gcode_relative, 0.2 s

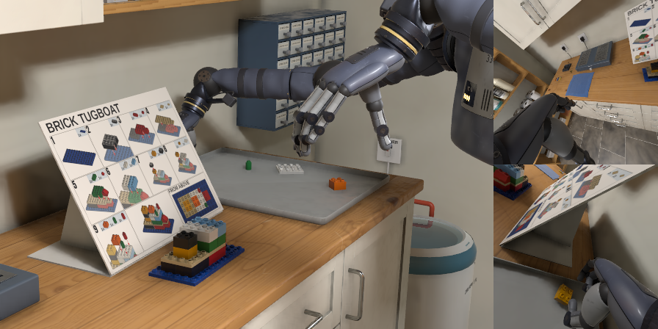R 577 -580 55, 0 0 -100, 86 50 0, 23, tips 17 21 107, 17 74 108, 6 44 74, -10 40 66, -22 39 60. L 460 282 329, 0 0 -100, -100 0 0, 96, tips 15 12 123, 21 -106 124, 4 -106 125, -13 -107 122, -28 -104 102. Camera 800 1291 589, -20 -94 -27, -98 20 2

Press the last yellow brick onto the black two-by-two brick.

T1 G91 G1 X0.4 Y0.8 Z-2.9 A0.0 B0.0 C0.0 S18.7
T1 M100 (thumb) 1.1 4.7 0.3
T1 M100 (index) 1.0 -4.2 0.3
